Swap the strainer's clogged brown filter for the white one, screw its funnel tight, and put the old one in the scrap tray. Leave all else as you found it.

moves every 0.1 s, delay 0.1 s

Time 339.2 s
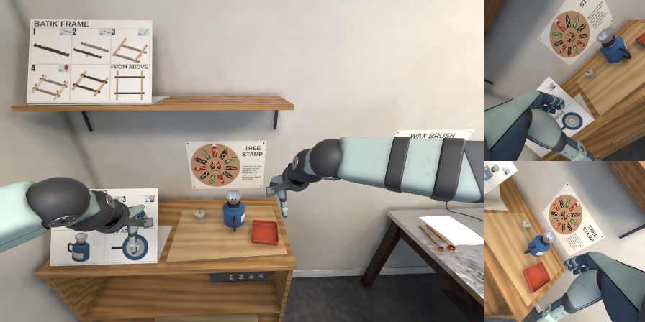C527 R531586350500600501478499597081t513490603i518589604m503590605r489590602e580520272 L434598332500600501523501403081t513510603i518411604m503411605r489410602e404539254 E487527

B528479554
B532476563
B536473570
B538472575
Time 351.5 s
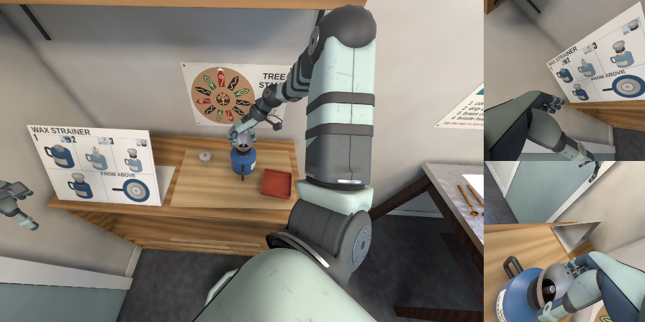C552 R505620365499600500404499473073t513494605i517581607m503579605r490577602e543526327 L389588285500600501570501428081t513510603i518411604m503411605r489410602e403529202 E456552

R503502501500441500500
R503502501500441500500t497517502m500495500r499499500
R502502502500441499500e478531513
R501502502501442500500
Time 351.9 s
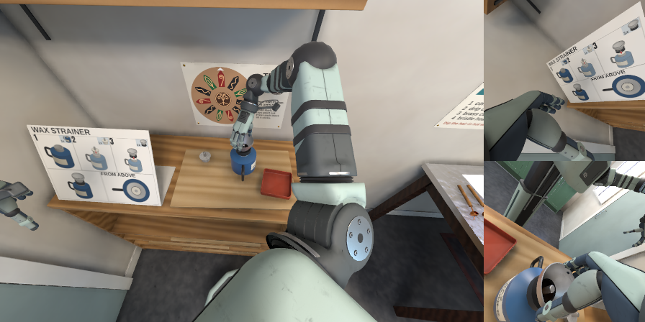C552 R506620365499600500458499409073t514495605i518582606m503580605r490577602e537541336 L389588285500600501570501428081t513510603i518411604m503411605r489410602e403529202 E456552

R501502502500441500500
R500502502500443500500e456509495
R499503501500449500500e448500486
R499503501501455500500e442498479
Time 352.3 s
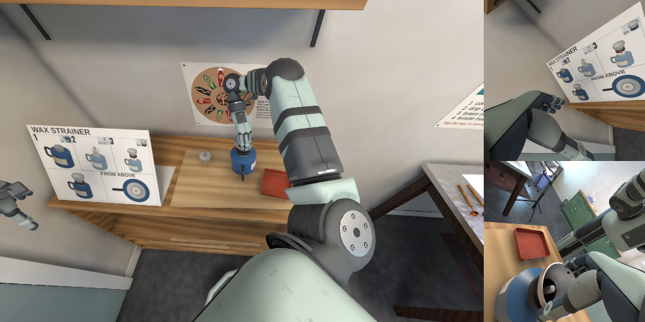C552 R507620366500600500539500408073t512496605i517583606m503581605r489577602e524546337 L389588285500600501570501428081t513510603i518411604m503411605r489410602e403529202 E456552

R499503500500461500500e440503474
R499503500500468500500t499513502i500495501r501499500e441509470
R499502499500478500500t499505501i500498500m500498500
R499502499500488500500t499500500i500501500m500501500r500501500
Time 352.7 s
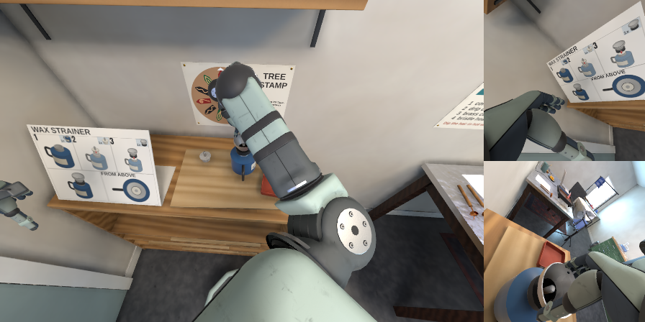C552 R507620367500600500583500444073t512495605i517583606m503580605r489577602e500546326 L390588285500600501570501428081t513510603i518411604m503411605r489410602e403529202 E456552

R500502499500494501500t499500500
Rt499499500i500501500m500501500r499501500
Ri500501500r500501500
R501501499t500498499i500502499m500502500r500503500
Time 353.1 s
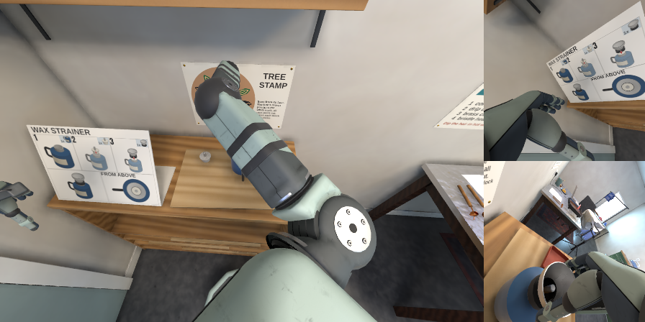C553 R506620367500600500589500454077t513494604i517585606m503582605r489578602e493549322 L390588285500600501570501428081t513510603i518411604m503411605r489410602e403529201 E456552

R501501499t500495498i500507497m500507500r500507500
Rt500490496i500512494m500514498r500510499
Rt500493497i500514492m500510498r500512498
Ri500512493r501510498
